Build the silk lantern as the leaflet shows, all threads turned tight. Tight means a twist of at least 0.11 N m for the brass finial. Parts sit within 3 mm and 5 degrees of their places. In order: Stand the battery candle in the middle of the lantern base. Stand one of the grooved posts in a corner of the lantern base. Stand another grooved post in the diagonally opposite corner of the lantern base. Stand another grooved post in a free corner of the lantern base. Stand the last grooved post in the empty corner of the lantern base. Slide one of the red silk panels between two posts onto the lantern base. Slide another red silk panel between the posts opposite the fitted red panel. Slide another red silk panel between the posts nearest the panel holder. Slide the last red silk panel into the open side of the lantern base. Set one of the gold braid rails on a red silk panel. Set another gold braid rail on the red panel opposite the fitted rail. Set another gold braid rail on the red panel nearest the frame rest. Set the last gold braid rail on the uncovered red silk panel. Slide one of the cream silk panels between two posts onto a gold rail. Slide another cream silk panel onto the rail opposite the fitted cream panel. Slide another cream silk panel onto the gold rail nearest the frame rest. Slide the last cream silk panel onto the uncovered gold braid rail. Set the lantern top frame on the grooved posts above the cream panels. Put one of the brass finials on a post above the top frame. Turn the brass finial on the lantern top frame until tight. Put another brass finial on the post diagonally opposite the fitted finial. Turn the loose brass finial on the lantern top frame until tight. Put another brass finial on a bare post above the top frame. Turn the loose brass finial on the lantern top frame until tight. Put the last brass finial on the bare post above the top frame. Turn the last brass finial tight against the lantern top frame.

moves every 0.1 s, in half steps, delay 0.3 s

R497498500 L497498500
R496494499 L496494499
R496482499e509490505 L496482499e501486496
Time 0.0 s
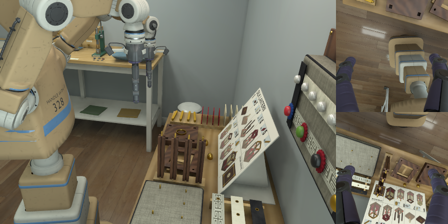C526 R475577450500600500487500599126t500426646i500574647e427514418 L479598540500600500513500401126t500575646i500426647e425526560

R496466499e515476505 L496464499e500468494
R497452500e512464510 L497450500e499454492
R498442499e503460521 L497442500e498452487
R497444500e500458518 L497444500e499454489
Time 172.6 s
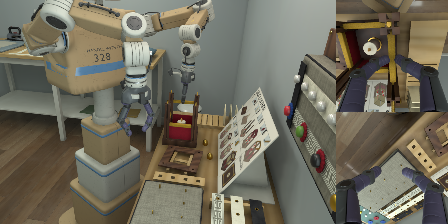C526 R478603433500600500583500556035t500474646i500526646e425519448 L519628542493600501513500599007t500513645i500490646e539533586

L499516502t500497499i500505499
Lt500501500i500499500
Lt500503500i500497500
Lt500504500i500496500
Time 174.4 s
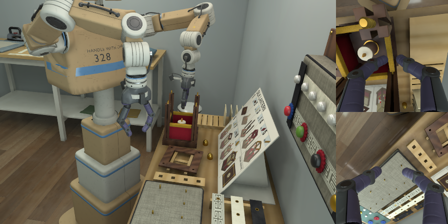C526 R477603433500600500583500556035t500474646i500526646e425519448 L522629546493600501530501596011t500515645i500487646e540531590

L596504588501584498500t500501501i500497501
L611504561500584497500e502516544
L623506537500584497500e505524512
L627506509500582497500e506520474
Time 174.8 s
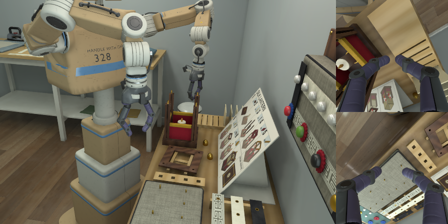C526 R478603433500600500583500556035t500474646i500526646e425519448 L538628565494600504575502567006t500512645i500490645e541531609

L623506489500578497500e507518443
L605510479501570496500e506524431
L578518480500554494500e505534439
L543530487498536496500e504538459
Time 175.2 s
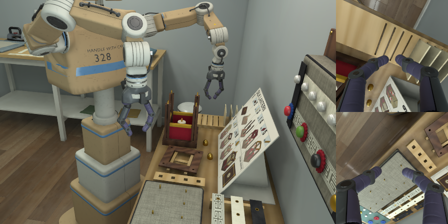C526 R478603433500600500583500556035t500474646i500526646e425519448 L564630569497600505599503515011t500514646i500487647e542535608

L516534493500524497500e503540471
L501524496e503530484
hold
hold
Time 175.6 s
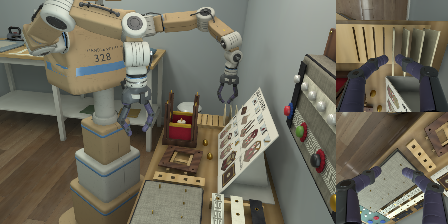C526 R478603433500600500583500556035t500474646i500526646e425519448 L576636566499600506599502485011t500514646i500487647e543542600

hold
hold
hold
L496496499
hold
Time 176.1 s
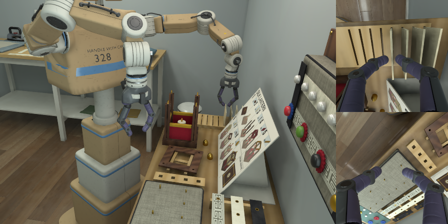C526 R478603433500600500583500556035t500474646i500526646e425519448 L576637566500600506599501484011t500514646i500487647e544543600

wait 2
L496502499498500499500
L496510499
L496518502
L496520502t500494500i500505500
L496516502
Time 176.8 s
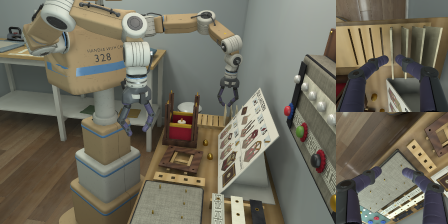C526 R478603433500600500583500556035t500474646i500526646e425519448 L576638566501600505599500484011t500514646i500487647e544544600

L497508500t500494500i500505500
Lt500495500i500505500
Lt500497498i500504498
Lt500493496i500511495
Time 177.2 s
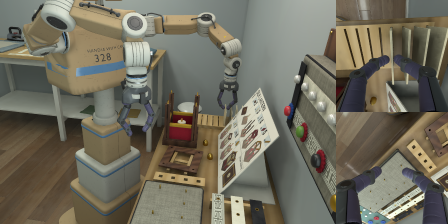C526 R478603433500600500583500556035t500474646i500526646e425519448 L576642566501600505599500484003t500509646i500490647e544546599

Lt500489493i500518490
Lt500487494i500519491
Li500518491
L494478500
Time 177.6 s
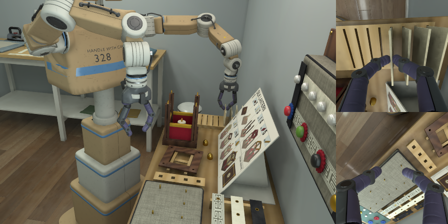C526 R478603433500600500583500556035t500474646i500526646e425519448 L576642566501600505599500484000t500507646i500491646e544546599

L494446500
L487412500
L470388501
L442382503e486424532
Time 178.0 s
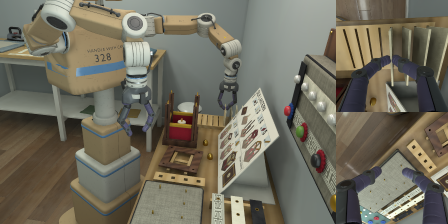C526 R478603433500600500583500556035t500474646i500526646e425519448 L576640566501600505599500484000t500507646i500492646e544543600

L410396504e479420537
L384414506e476430537
L371432506e474438530
L365440498500498503500e474444515
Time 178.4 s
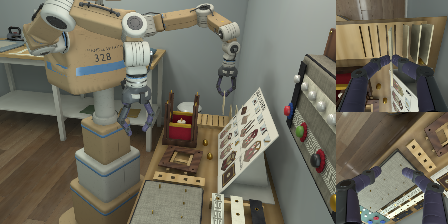C526 R478603433500600500583500556035t500474646i500526646e425519447 L568618566502600504599499484000t500507646i500492646e541529609

L367446483e472440489
L368444463e469438463
L378444443e468442436
L393446422e468452415
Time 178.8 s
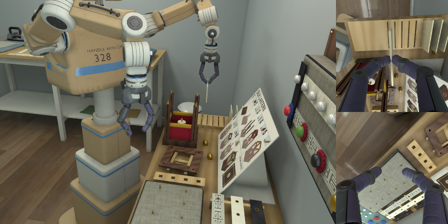C526 R477603433500600500583500556035t500474646i500526646e425519448 L543605566502600504599498485000t500507646i500492646e535516613

L402448403500498503500e462458397
L414454397e456468394
L423460400e452476399
L435472413500500503500e455486411
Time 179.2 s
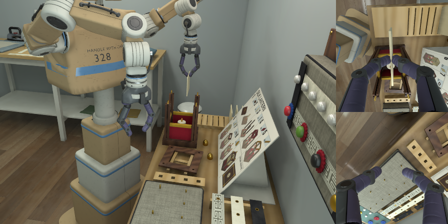C526 R477603433500600500583500556035t500474646i500526646e425519448 L520594553502600504599499485000t500507646i500492646e528505598

L450490436
L467508461
L485524484
L497526497
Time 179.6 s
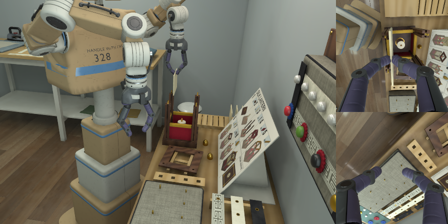C526 R477603432500600500583500556035t500474646i500526646e425519448 L506587533501600505599499486000t500507646i500492646e519501580

L500514503
hold
L497498503
hold
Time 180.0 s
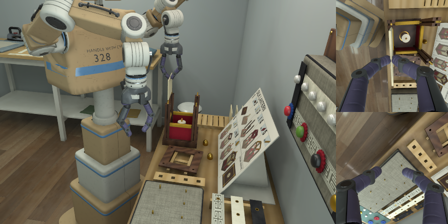C526 R477603433500600500583500556035t500474646i500526646e425519448 L503592529501600505599500486000t500507646i500492646e519504576

hold
hold
L500498506
L502498507
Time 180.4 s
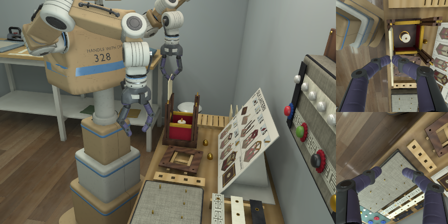C526 R477603433500600500583500556035t500474646i500526646e425519448 L503592529501600505599500486000t500507646i500492646e519504576

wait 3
L499500502
L497504503500498503500
L497506503499498504500
L499508502
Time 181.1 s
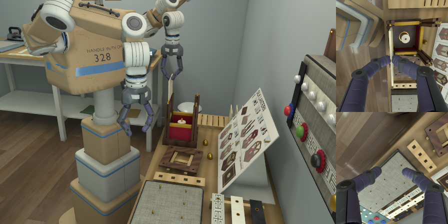C526 R477603433500600500583500556035t500474646i500526646e425519448 L504592530501600505599500486000t500507646i500492646e520504577

L499508502
L497506503
L497506503
L497506503
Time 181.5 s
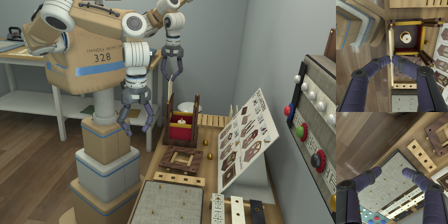C526 R477603433500600500583500556035t500474646i500526646e425519448 L504594530499600504599502487000t500507646i500492646e521506577

L497506503
hold
hold
hold
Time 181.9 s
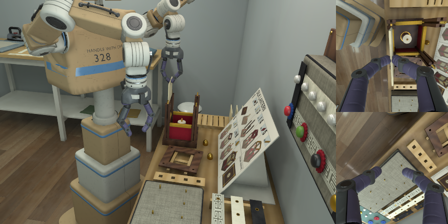C526 R477603433500600500583500556035t500474646i500526646e425519448 L503595530499600504599502487000t500507646i500492646e521507576

L500524503
L500552503
L499576502
L499582502
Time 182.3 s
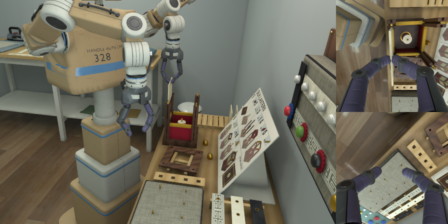C526 R477603433500600500583500556035t500474646i500526646e425519448 L503596530499600504599502487000t500507646i500492646e522508576

L497568503e511540475
L497548503t500491496i500514494
L497524503t500497499i500505498
Lt500501500i500499500
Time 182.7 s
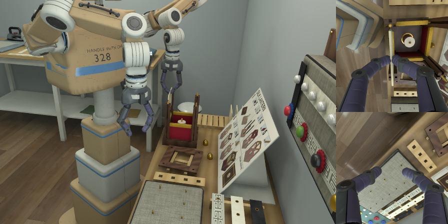C526 R477603432500600500583500556035t500474646i500526646e425519448 L504612530499600505599502487000t500507646i500492646e525517570

Lt500503500i500497500
Lt500504500i500496500
hold
Lt500503500i500499500
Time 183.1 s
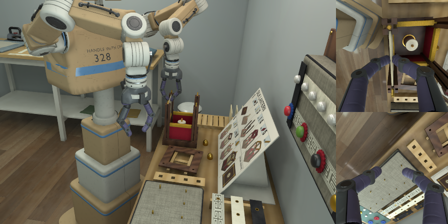C526 R477603433500600500583500556035t500474646i500526646e425519448 L503617530499600505599502487001t500508646i500490647e526519569

Lt500503500i500499500
hold
hold
hold
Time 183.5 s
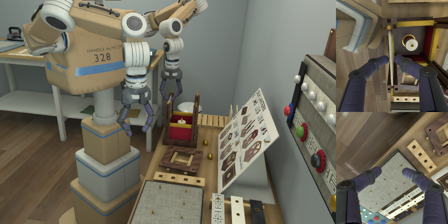C526 R477603433500600500583500556035t500474646i500526646e425519448 L504617530499600504599502487009t500513646i500487646e526519569

L499468502
L502440504
L510432513
L525442524
L555464544
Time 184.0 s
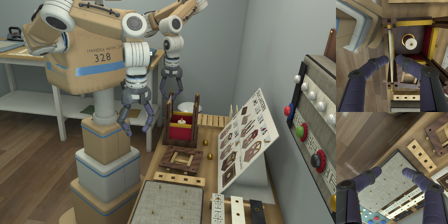C526 R477603432500600500583500556035t500474646i500526646e425519448 L504611530499600504599502487011t500514646i500487646e525515571

L583486563501502498500
L597508575e533508578
L606520580e532516577
L606528573e529524567
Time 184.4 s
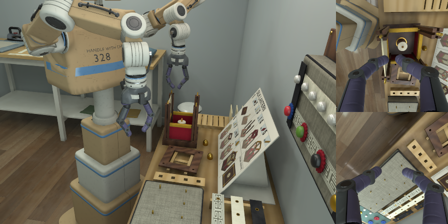C526 R477603433500600500583500556035t500474646i500526646e425519448 L514603538499600504599502486011t500514646i500487646e529511584

L612532566
L614532555e526542541
L620530547501502496500e523546525
L625532538
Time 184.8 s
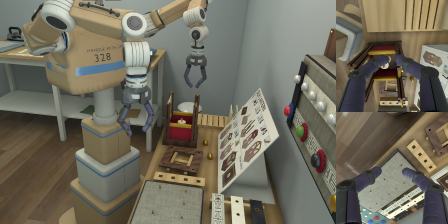C526 R477603433500600500583500556035t500474646i500526646e425519447 L537609553499600504599502486011t500514646i500487646e535516599

L624534530e519546484
L624542524e519556466
L614552521e516564453
L588566514501502496500e513572448
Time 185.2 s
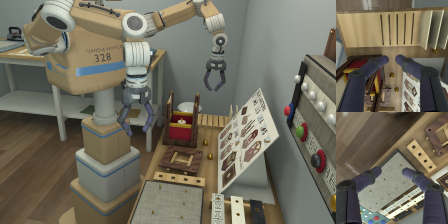C526 R478603433500600500583500556035t500474646i500526646e425519448 L562616561499600505599502485011t500514646i500487646e539525603

L560574509e511580454
L530568505e507576467
L508550499
L497528497
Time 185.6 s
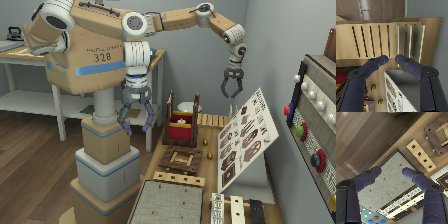C526 R478603433500600500583500556035t500474646i500526646e425519448 L582630565499600505599502484011t500514646i500487646e542539594

hold
hold
hold
hold
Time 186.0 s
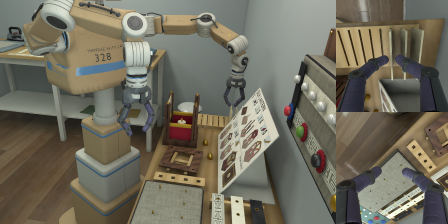C526 R478603433500600500583500556035t500474646i500526646e425519447 L583637565500600505599501484011t500514646i500487646e543545593

hold
L493496499
L491494498
hold
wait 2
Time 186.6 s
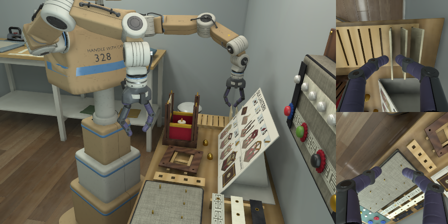C526 R478603433500600500583500556035t500474646i500526646e425519447 L583637565501600505599500484011t500514646i500487646e543545593

L494504500
L494512500
L494518500498502499500
L494520500t500495500i500505500
L496516502
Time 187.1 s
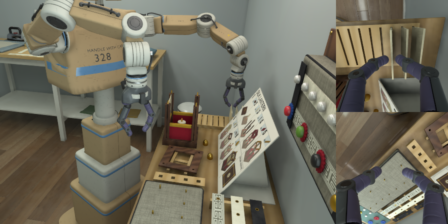C526 R478603433500600500583500556035t500474646i500526646e425519447 L583638565501600505599500484011t500514646i500487646e543546593

L497510500t500495500
Lt500495500i500505500
Lt500499500i500501500
Lt500495497i500508496
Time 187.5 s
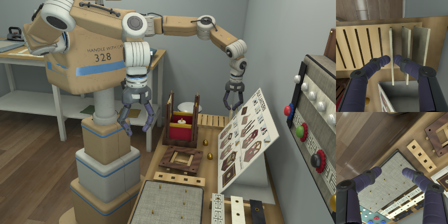C526 R478603433500600500583500556035t500474646i500526646e425519447 L583642564501600505599500483002t500509646i500491647e543548593

Lt500491495i500516492
Lt500488493i500519490
Lt500488494
L496480502
L496452502
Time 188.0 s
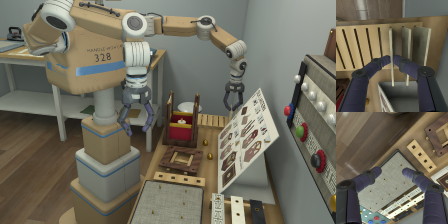C526 R478603433500600500583500556035t500474646i500526646e425519447 L583642564501600505599500483000t500508645i500492646e543549593

L488426495500498500500
L473408485
L454402471
L436406455e486440488
